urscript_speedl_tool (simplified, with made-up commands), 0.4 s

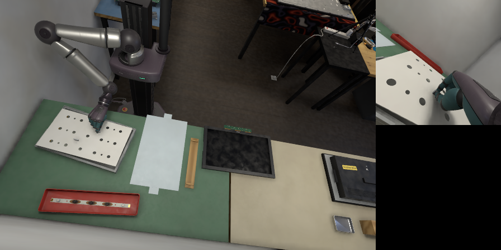R -330 1024 469, -18 86 -47, -20 -50 -84, 0, tips 15 50 120, 15 63 126, 7 45 63, -10 43 56, -22 42 51. Base. Camera 1922, 15 87 46, 99 -16 0

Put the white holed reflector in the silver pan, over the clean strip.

speedl(in_tool([0.001, -0.001, 0.010, 0.14, -0.01, 0.08]), a=5)
rq_move(255)
set_thumb([0.000, 0.000, 0.000])
set_index([0.000, 0.000, 0.000])
set_middle([0.000, 0.000, 0.000])
set_ring([0.000, 0.000, 0.000])
set_little([0.000, 0.000, 0.000])
set_base([0.000, 0.000, 0.000])
